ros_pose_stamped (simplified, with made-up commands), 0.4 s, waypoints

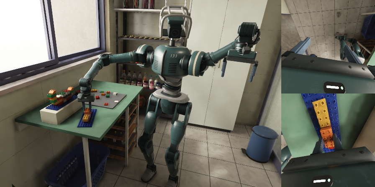R 503 -396 66, -1 0 -100, 62 -78 -1, 30. L 332 479 451, 0 0 -100, 0 -100 0, 110. Base. Camera 1275 559 679, -78 -51 -37, -56 83 4
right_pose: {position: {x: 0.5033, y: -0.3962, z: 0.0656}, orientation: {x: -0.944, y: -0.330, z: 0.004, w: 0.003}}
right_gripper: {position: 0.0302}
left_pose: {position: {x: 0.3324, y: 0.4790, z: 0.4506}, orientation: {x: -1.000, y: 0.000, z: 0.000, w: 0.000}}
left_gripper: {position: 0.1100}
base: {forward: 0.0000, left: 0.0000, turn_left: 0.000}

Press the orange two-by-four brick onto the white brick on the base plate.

right_pose: {position: {x: 0.5037, y: -0.3952, z: 0.0503}, orientation: {x: -0.944, y: -0.330, z: 0.004, w: 0.002}}
right_gripper: {position: 0.0202}
